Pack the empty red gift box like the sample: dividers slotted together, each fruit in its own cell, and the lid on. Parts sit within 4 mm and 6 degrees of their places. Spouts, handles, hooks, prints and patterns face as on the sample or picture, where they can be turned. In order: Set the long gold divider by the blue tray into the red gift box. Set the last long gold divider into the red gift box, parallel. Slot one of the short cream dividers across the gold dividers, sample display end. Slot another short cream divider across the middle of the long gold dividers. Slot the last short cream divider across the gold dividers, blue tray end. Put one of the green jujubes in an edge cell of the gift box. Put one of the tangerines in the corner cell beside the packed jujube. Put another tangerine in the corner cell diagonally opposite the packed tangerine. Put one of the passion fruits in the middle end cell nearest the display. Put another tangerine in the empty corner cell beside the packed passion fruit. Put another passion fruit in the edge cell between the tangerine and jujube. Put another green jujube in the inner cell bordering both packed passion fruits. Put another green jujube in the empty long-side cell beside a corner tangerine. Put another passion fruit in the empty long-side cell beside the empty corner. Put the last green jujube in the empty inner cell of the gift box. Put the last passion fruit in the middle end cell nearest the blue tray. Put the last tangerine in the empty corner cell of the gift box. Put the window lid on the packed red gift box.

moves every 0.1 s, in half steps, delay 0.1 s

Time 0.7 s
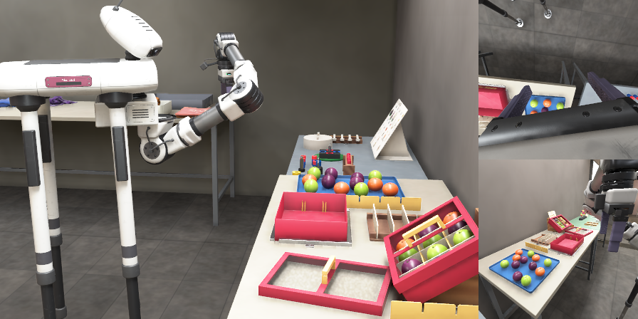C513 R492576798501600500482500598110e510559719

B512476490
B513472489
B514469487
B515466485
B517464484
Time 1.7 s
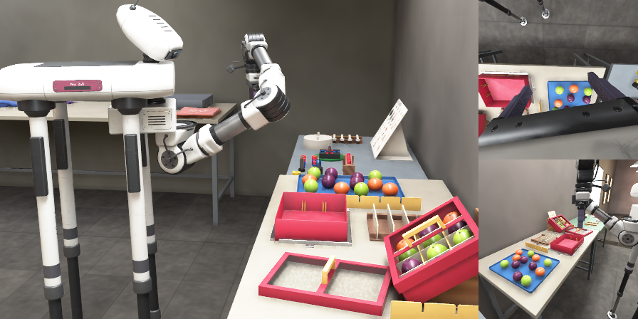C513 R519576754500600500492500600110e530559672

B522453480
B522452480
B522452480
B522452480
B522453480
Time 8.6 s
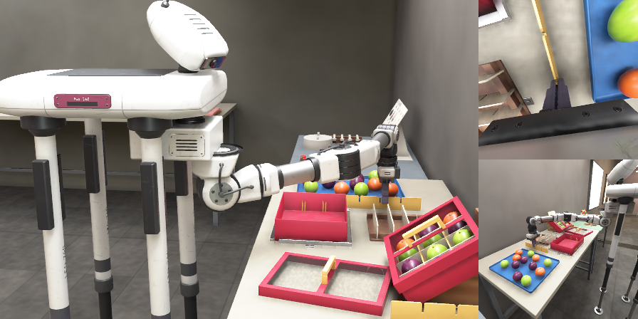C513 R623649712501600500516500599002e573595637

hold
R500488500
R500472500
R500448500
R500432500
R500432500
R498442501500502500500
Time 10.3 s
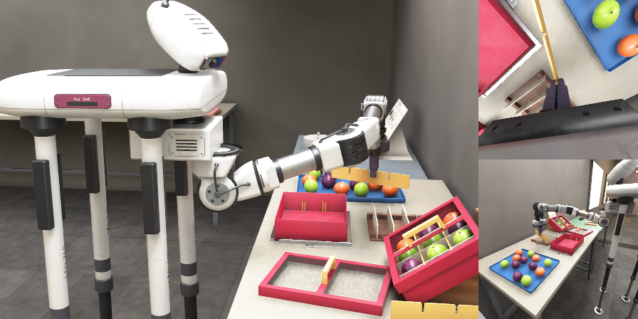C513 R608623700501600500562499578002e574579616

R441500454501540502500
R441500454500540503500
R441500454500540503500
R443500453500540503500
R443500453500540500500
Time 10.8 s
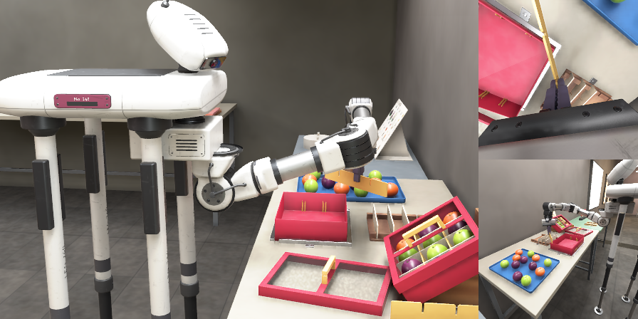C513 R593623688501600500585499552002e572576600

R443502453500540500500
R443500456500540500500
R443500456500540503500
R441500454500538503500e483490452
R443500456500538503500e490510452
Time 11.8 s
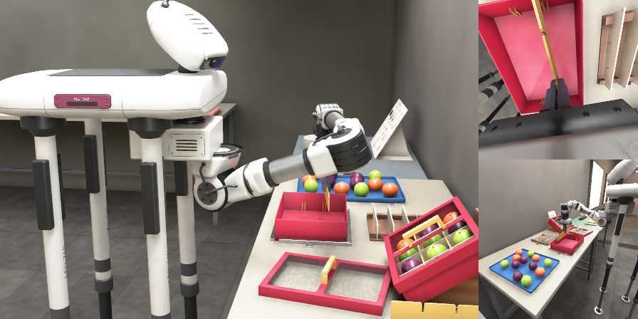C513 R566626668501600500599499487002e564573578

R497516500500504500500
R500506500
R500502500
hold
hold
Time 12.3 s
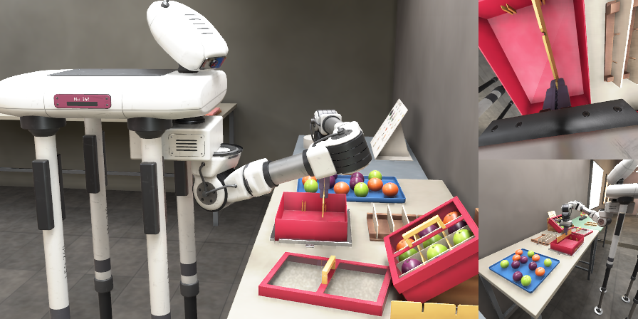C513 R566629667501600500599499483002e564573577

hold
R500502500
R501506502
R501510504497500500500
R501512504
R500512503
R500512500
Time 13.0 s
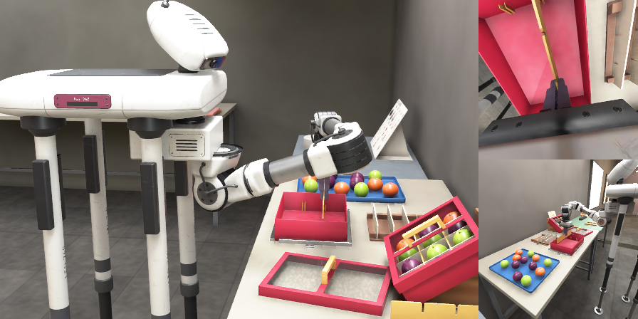C513 R566631668501600498599499483002e565574579

R499512498
R500510500
R500504500
hold
hold
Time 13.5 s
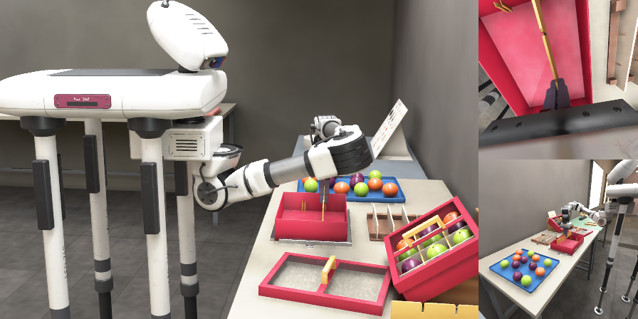C513 R566633668501600498599499483002e565574579

R500510500
R500520500
R500528500
R500530500
R500530500
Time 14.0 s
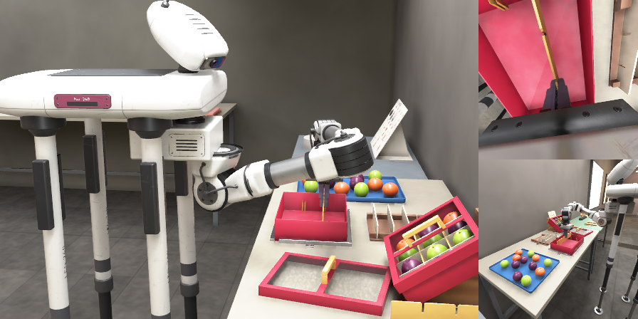C513 R566638668501600498599499483002e566576579

R500530500
R499532498
R500534500
R500532500
R500524500
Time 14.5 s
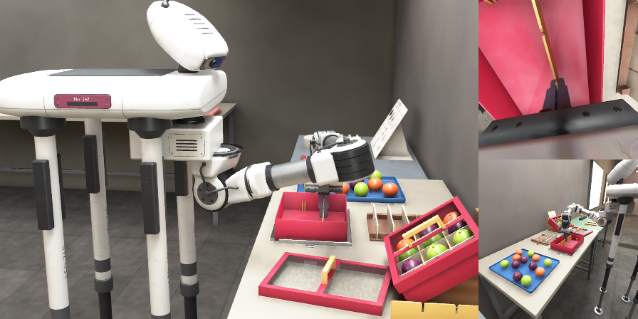C513 R566646668501600498599499483002e567580579

R499514498
hold
hold
R500500500
hold
hold
hold
R500500500500500500528
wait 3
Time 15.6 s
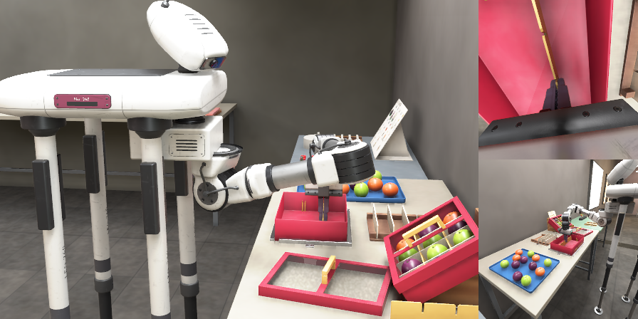C513 R566647668501600498599499483002e568580579

hold
hold
hold
hold
hold
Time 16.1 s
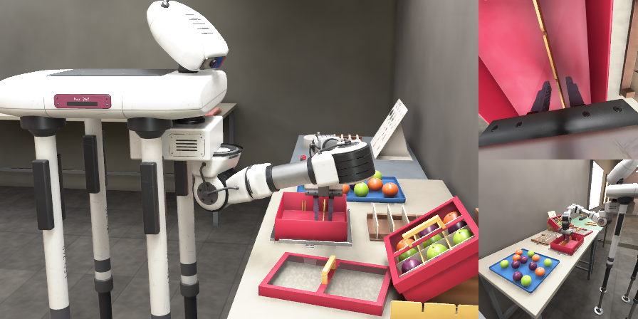C513 R566647668501600498599499483030e568580579

hold
hold
R500486500
R501468502
R501448502
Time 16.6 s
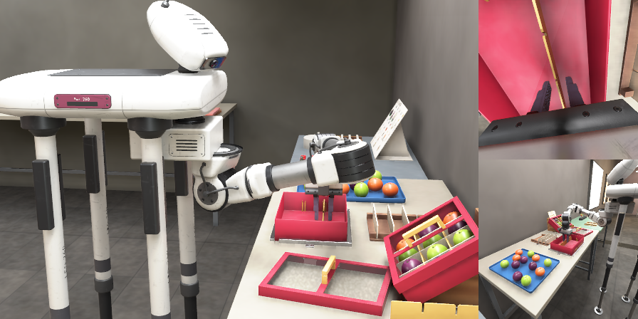C513 R566644668501600498599499483030e567579579

R500436500
R499436493500506500500
R500442480500514500500
R501458453500522500500
R504470424500526500497
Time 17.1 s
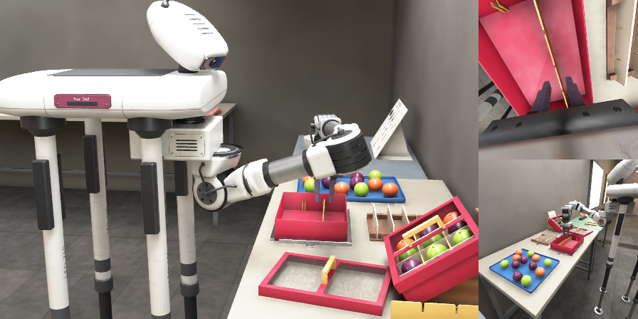C513 R566630663501600498597499475030e563572574

R502484399500532500500
R502490386500534500500
R503494384498534501500
R504494382498534501500
R503496384500534500500e409522406
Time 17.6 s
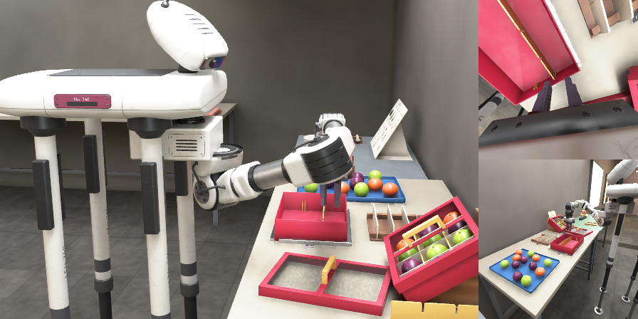C513 R566627635501600499586499448027e544573549

R503496384503534500500
R503494384504534499500
R503494384506534501500
R504494385508534501500
R505494387511536501500
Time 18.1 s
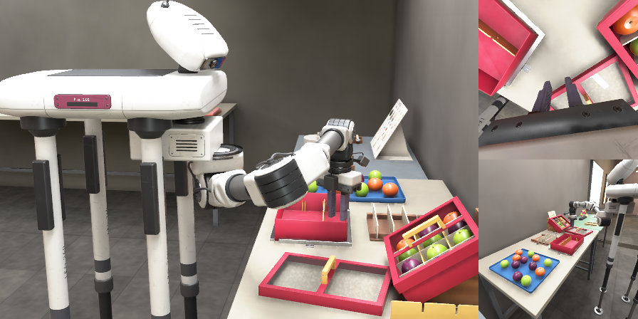C513 R566626605501600504566502425027e516581529

R505494387513534500500
R505494387513534500500
R504494385514534502500
R504494385514534502500
R505494387515534503500
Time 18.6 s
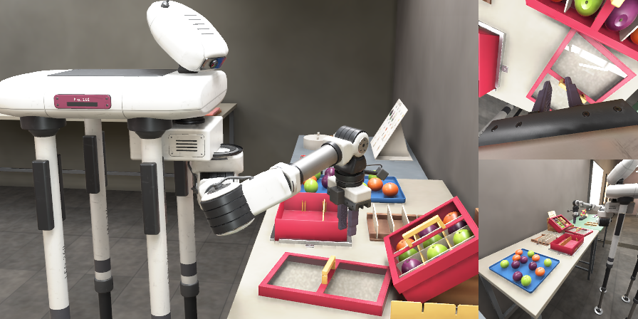C513 R566624576503599516540513410027e490591522

R507494385514534505500
R510494386513534507500e454500500
R514496385513534507500e464484503
R526498388512532506500e490482503
R541502394512530506500
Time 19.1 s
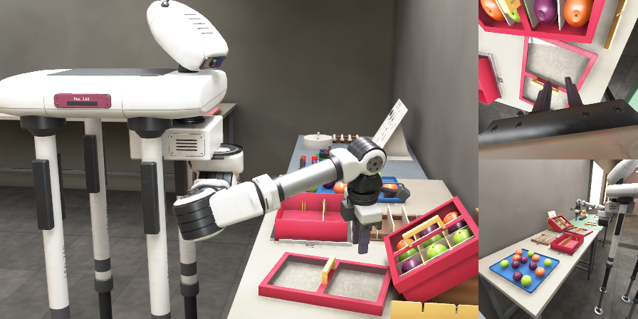C513 R569623547505596528511527405027e480591522

R561508406511528507500
R577512417508524507500
R593518434505520506500
R605520449504516505500
R612522465501512502500
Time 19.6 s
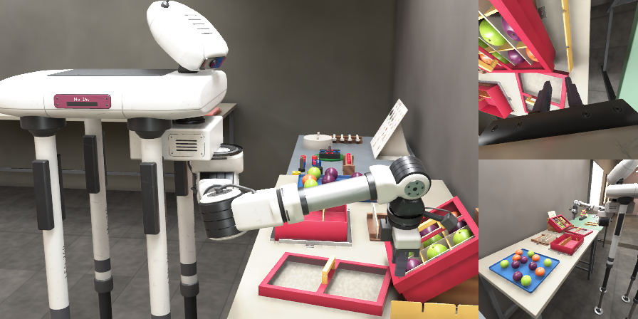C513 R588626527506593535490536407027e499592523

R614526477498508501500
R601530487
R581534493498502501500
R548536496497502500500
R524532501
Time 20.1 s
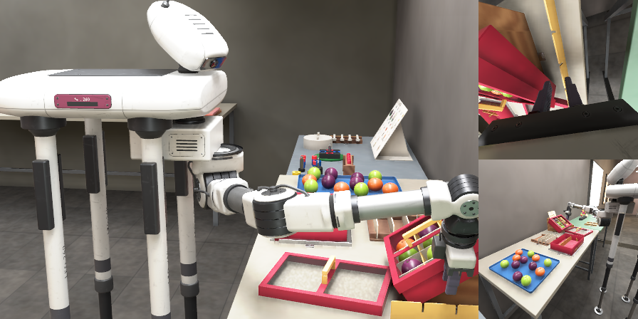C513 R609634522505593535486536408027e522594529

R508520501
hold
R501502502500500500500
hold
hold
R495510504
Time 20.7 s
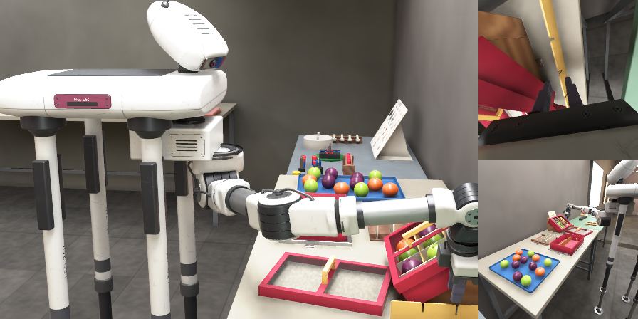C513 R611636522506594535486535408027e522595529

R491524507
R492540509
R499548511
R501546512
R502536509
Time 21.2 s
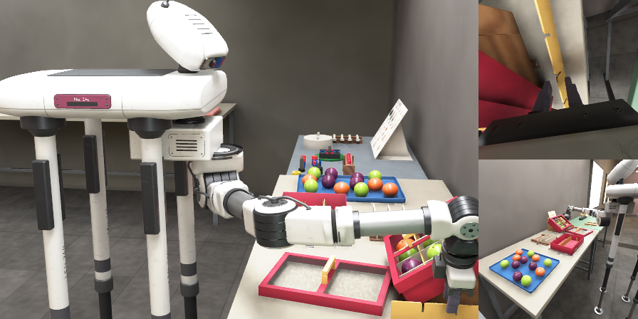C513 R610646525506594535486535408027e519600527

R500518503
hold
R500500500
R501500502500500500473
hold
hold
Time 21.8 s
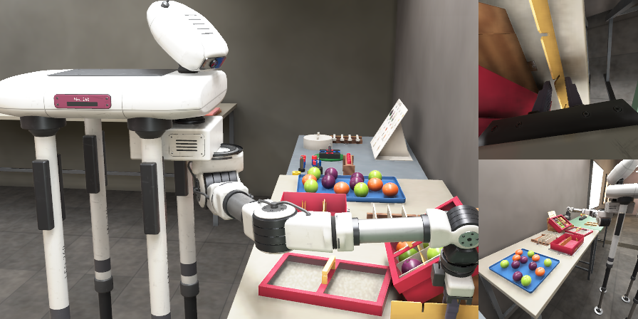C513 R610648525506594535486535407027e519601527

hold
hold
hold
hold
hold
R499494498
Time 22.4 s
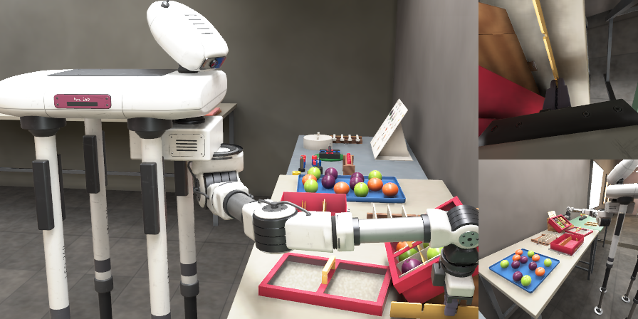C513 R610648525506594535486535407002e519601527

R499484496
R498466491
R496450488
R486428483
R474416483
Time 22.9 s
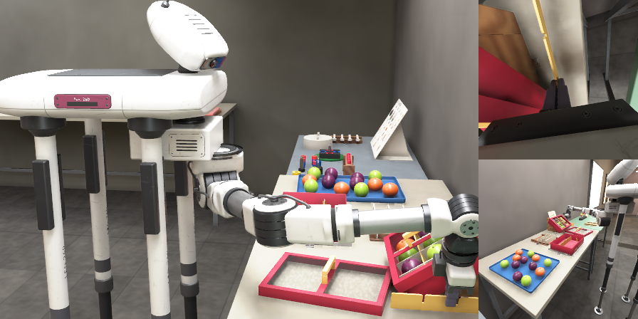C513 R608638523506594535486535407002e519596527

R444426490
R417446501
R398462509
R391470514
R388474519
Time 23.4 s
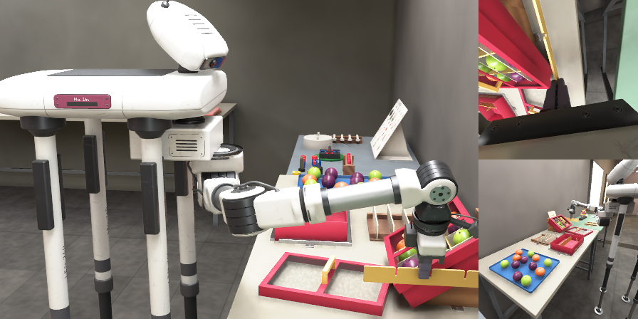C513 R588624523507594534486534407002e499590523

R388476522503498500500
R391476530503494500500e390482502
R397478540502492499500e392470511
R404480555498488497500e398474516
R410484570495482497500
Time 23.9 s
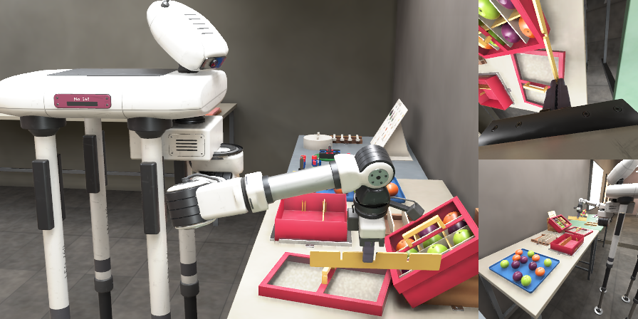C513 R562618532507594533491534406002e471586524

R427488585493476495500
R444492597492474493500
R460498605489470493500
R473502608489468493500
R487504610489466493500
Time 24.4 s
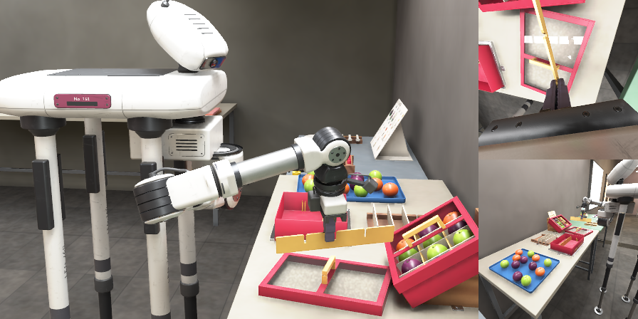C513 R549617556505597525515525404002e460585527

R494506609488466494500
R497506609488466494500
R498506608489466496500
R498506608488466497500e578476492
R500506607488466497500e592472497
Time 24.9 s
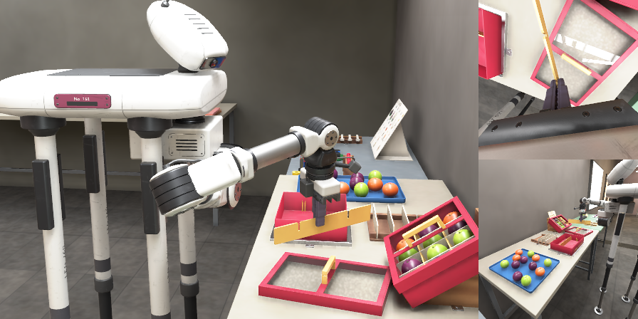C513 R548618584503599515544512411002e473579526

R499506605488466497500
R499504605489466499500
R497504606490466497500e624464522
R497506606492466499500e648490526
R499506605492466499500e655494542
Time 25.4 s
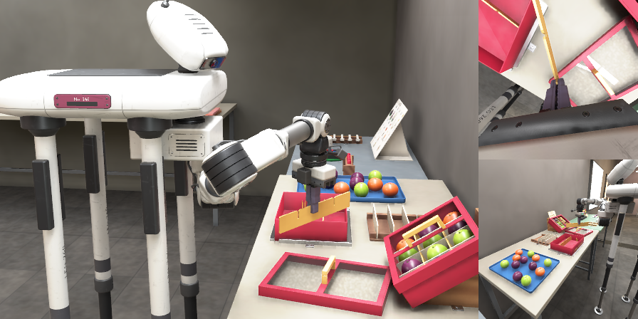C513 R548619611501600505568503427002e504570530

R499506605493466501500e657496560
R497504606493466501500e656504573
R498504608496466501500e649510586
R498506608498466501500e628504595
R498506608500466500500e617512604
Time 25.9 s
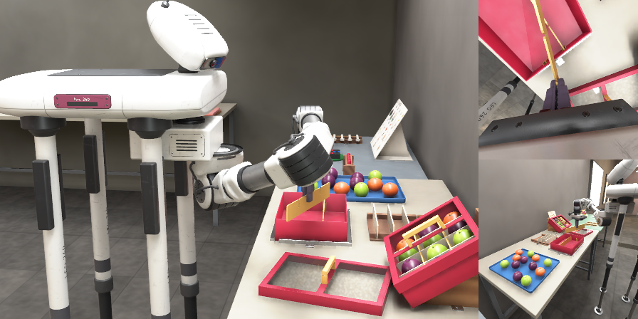C513 R549621638500600500587500451002e542570549

R498506608502466499500e602512608
R501506608502466499500e584502610
R500504604502468499500e561490607
R498506595502472499500e548492600
R499520570502478499500
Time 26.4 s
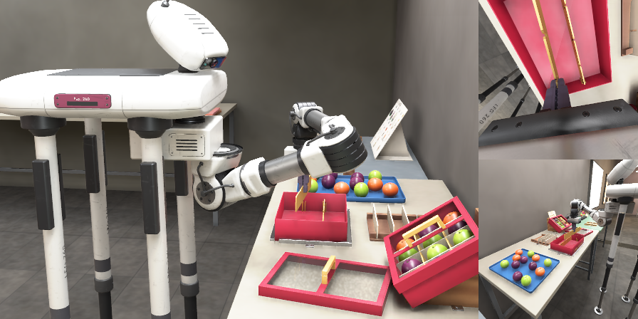C513 R549622665500600500597500477002e562570576

R499534544500486500500
R500536520
R501526507500498500500
R500514500
hold
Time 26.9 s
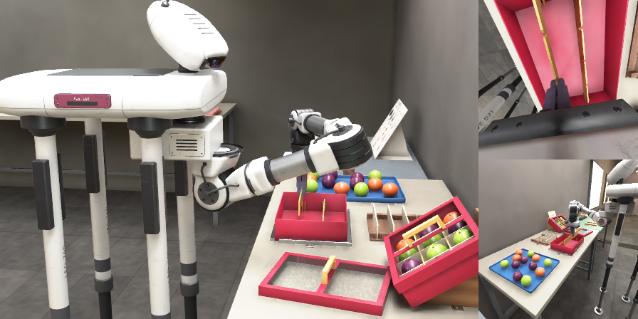C513 R549629671500600499599499484002e566572583

hold
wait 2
R500502500
R501506502
R501508502
R501510502
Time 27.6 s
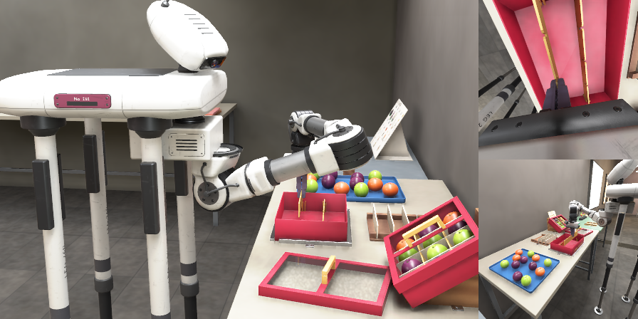C513 R549630671500600500599500484002e566572583

R500512500
R500512500
R500508500
hold
hold
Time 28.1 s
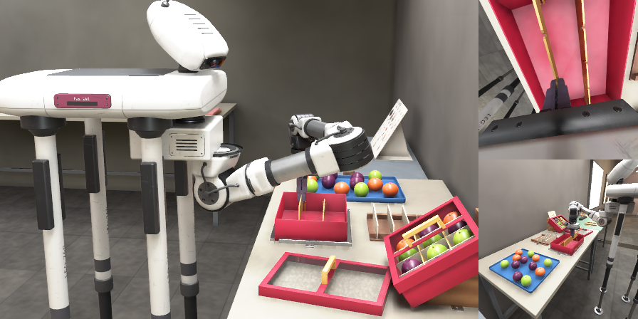C513 R549632671500600499599499484002e567573583

hold
R500510500
R500520500
R500528500
R500530500
R499530498
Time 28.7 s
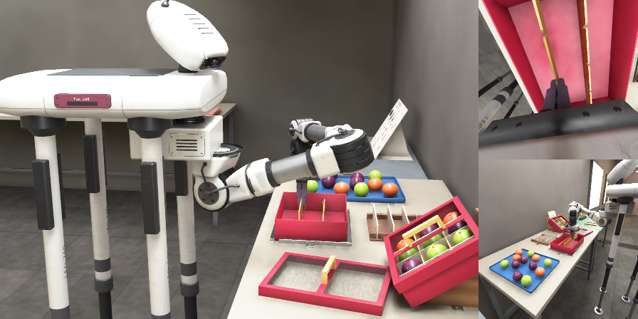C513 R549637671500600499599499483002e568575583

R499530498
R500532500
R500534500
R500530500
R500524500
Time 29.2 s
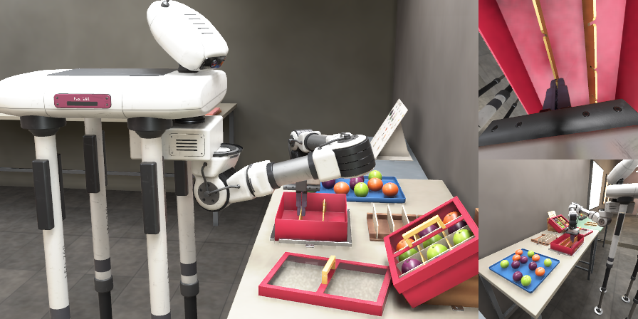C513 R549645671500600499599499484002e569578584

R500514500
hold
R500504500500500500500
hold
R500500500
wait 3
R500500500500500500528
hold
hold
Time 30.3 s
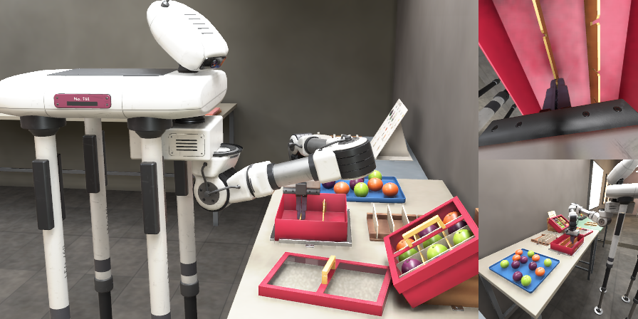C513 R549647671501600500599499484003e569579584

hold
hold
hold
hold
hold
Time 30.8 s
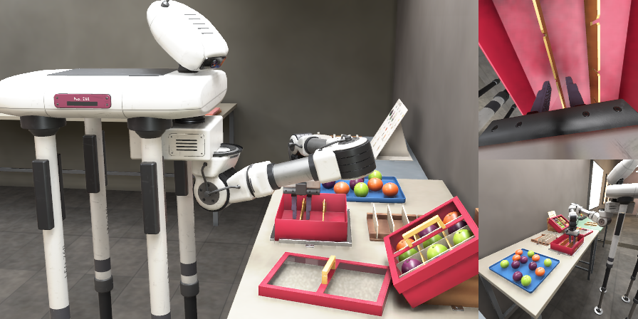C513 R549647671501600500599499484030e569579584

hold
hold
R500492500
R500478500
R500454500
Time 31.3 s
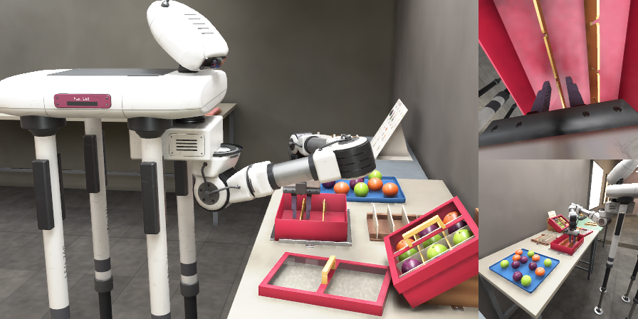C513 R549645671501600500599499484030e569578583

R502434499
R513428500
R529438498500500500497
R555460495500500500497
R581482493500500500497
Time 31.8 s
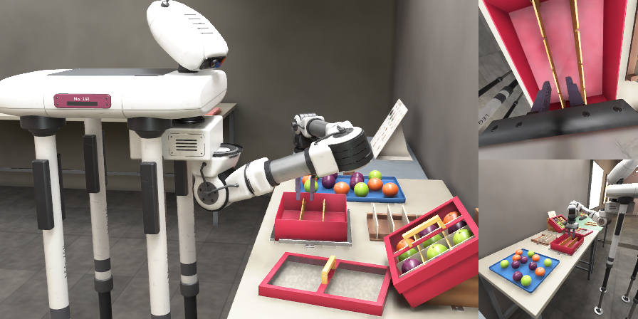C513 R555630670501600500599499484030e566573581

R597496490
R604500490
R607500490
R608500489
R608502489
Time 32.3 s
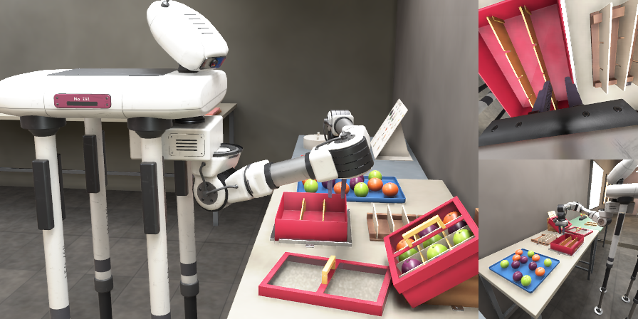C513 R581629667500600500599500484027e566577578

R607502490
R598506492500500497500
R583512493
R558528496
R533540497
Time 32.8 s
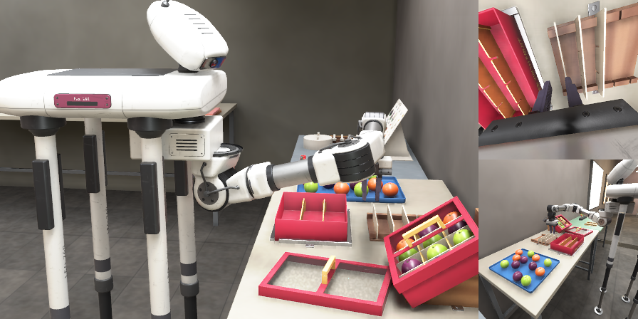C513 R603632665500600500599500483027e569581581

R514538499
R504524499
hold
hold
hold
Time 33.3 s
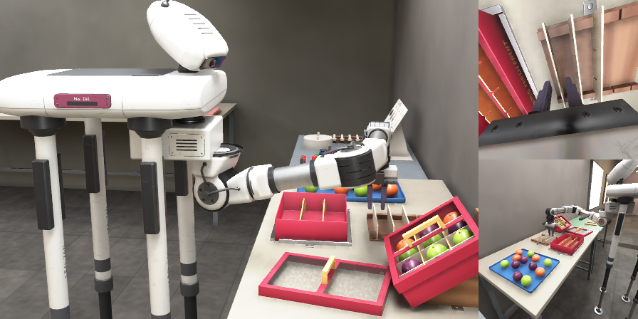C513 R605637664501600500599499483027e569583581

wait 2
R498510501
R498522504
R498540504
R498548501
R499544498
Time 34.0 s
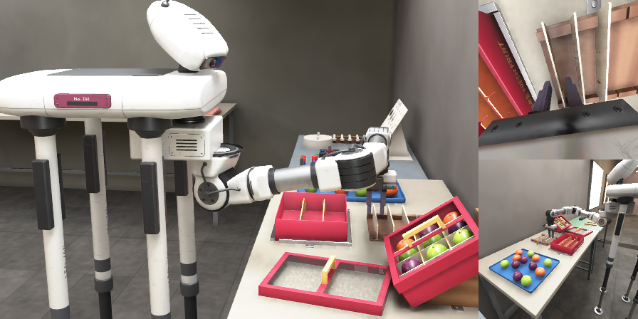C513 R604644665501600500599499483027e570587581

R500530500
R500516500
R500506500
hold
R500500500500500500473
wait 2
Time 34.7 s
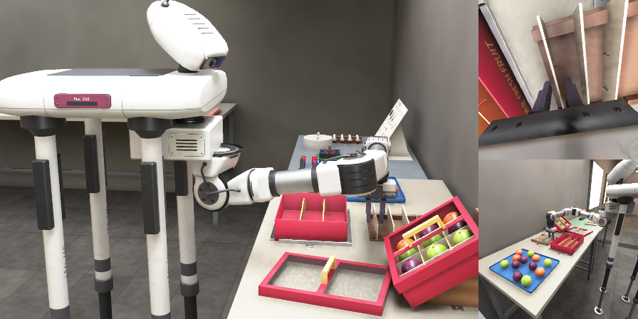C513 R604649665501600500599499483027e571589581

hold
hold
hold
hold
hold
R500490500
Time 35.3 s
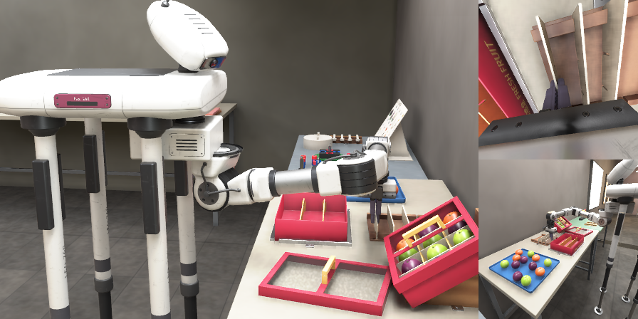C513 R604649665501600500599499483002e571589581

R500478500
R500460500
R500448500
R500448500
R500456500500498500500
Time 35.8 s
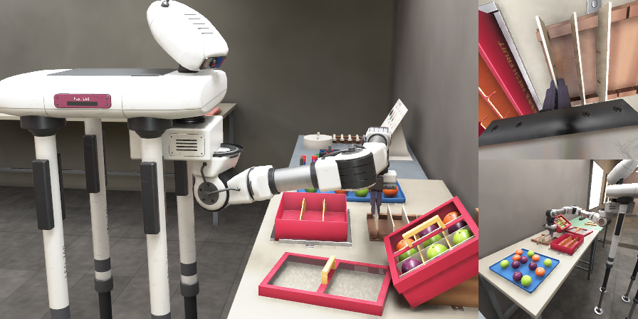C513 R604639665501600500599499483002e570584581

R498462501500490500500
R497460500500480500500
R489458499500470500500
R482460496500464500500
R473466495500460500500
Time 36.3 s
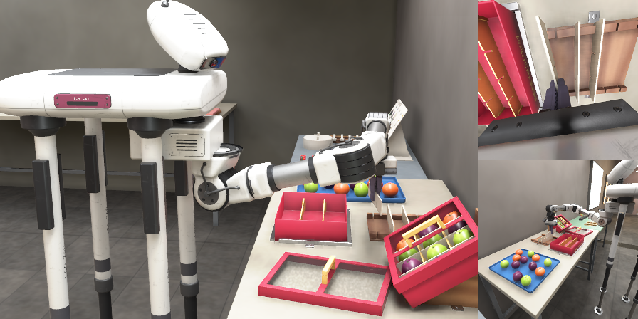C513 R602629664501600501600499503002e568580581

R467474493498460501500
R458484492498462501500
R453492491500462500500e495508481
R450498491500460500500
R449500489500460500500
